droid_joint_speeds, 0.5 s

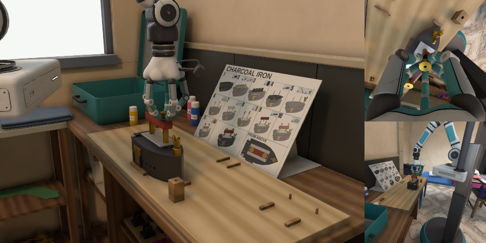R joints -18 18 129 -1 33 -165, 441 122 192, 0 -1 -100, -100 -6 0, 30, tips 0 -23 146, 21 -7 147, 14 18 147, -13 19 146, -22 -7 146. Torso joints 768. Base. Camera 398 -746 428, 10 95 -29, 99 -10 -1

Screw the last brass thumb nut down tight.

[0.00, 0.00, 0.00, 0.01, 0.01, 0.50, 0.94, 0.000, 0.009, 0.000, -0.009, 0.004, -0.003, -0.006, -0.006, -0.001, 0.003, -0.005, -0.001, 0.010, 0.003, -0.002, 0.000, 0.000, 0.000, 0.000]
